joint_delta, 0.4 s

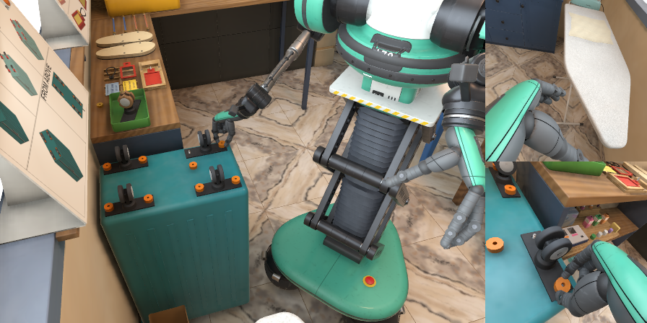R joints -51 20 14 125 -18 -64 110, 198 -436 733, 26 1 -97, 3 -100 0, 9, tips 12 29 124, 15 61 125, 7 45 63, -10 42 56, -22 42 51. L joints 70 65 -57 135 -136 97 -34, 483 211 1109, 59 -40 -70, -36 -91 21, 96, tips 15 12 123, 21 -106 124, 4 -106 125, -13 -107 122, -28 -104 102. Torso joints 299. Base. Camera 944 232 1568, -58 -45 -68, -60 80 -2

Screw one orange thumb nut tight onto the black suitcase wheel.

R578439486488461375547491t507537483i508464480m500500500r500500500l501499501 L498501499500499498500500 B500500500
